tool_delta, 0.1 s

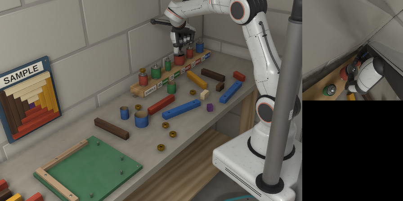R 101 734 1593, 0 100 0, 29 0 96, 22, tips 24 37 155, 24 96 156, 9 64 89, -15 61 80, -31 59 72. Base. Camera 832, -3 54 84, 100 5 0

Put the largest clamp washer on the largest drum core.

R499500507500500500485t500509497i501491497m500500500r500500500l501500500 B500500500
